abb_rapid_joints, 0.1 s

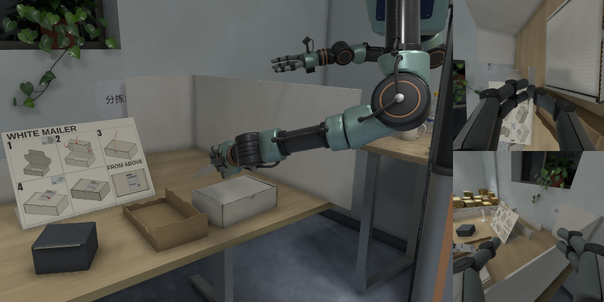R joints -34 42 137 12 -17 103, 456 -223 440, 90 39 -20, 42 -89 16, 92, tips 0 -55 146, 12 54 147, -12 54 147. L joints -14 17 87 91 -40 -83, 480 205 188, 69 -60 -40, -36 18 -91, 0, tips 0 5 146, 12 -8 146, -12 -6 146. Torso joints 905. Base. Camera 15 1064 495, 44 -86 -27, -89 -45 -1
T_ROB_R: MoveAbsJ [-34.1,42.1,137.1,11.9,-16.6,102.9], vmax, fine, tool0;
T_ROB_R: g_MoveTo 91.9;
T_ROB_R: Set_thumb [0.0,-54.9,145.7];
T_ROB_R: Set_index [11.5,54.1,146.8];
T_ROB_R: Set_middle [-11.5,54.1,146.8];
T_ROB_L: MoveAbsJ [-14.2,17.4,87.1,91.2,-39.6,-82.9], vmax, fine, tool0;
T_ROB_L: g_MoveTo 0.0;
T_ROB_L: Set_thumb [0.0,5.4,145.6];
T_ROB_L: Set_index [11.5,-8.0,146.2];
T_ROB_L: Set_middle [-11.5,-6.4,146.1];
Set_torso [904.7];
Set_base [0.0,0.0,0.0];

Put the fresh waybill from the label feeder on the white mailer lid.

T_ROB_R: MoveAbsJ [-33.9,41.5,137.2,13.1,-16.9,101.3], vmax, fine, tool0;
T_ROB_R: g_MoveTo 92.3;
T_ROB_R: Set_thumb [0.0,-55.1,145.7];
T_ROB_R: Set_index [11.5,54.4,146.7];
T_ROB_R: Set_middle [-11.5,54.4,146.8];
T_ROB_L: MoveAbsJ [-14.1,17.5,86.9,91.6,-39.7,-83.1], vmax, fine, tool0;
T_ROB_L: g_MoveTo 0.3;
T_ROB_L: Set_thumb [0.0,-5.4,140.0];
T_ROB_L: Set_index [11.5,-0.3,142.8];
T_ROB_L: Set_middle [-11.5,2.8,142.0];
Set_base [-14.9,-45.7,0.6];
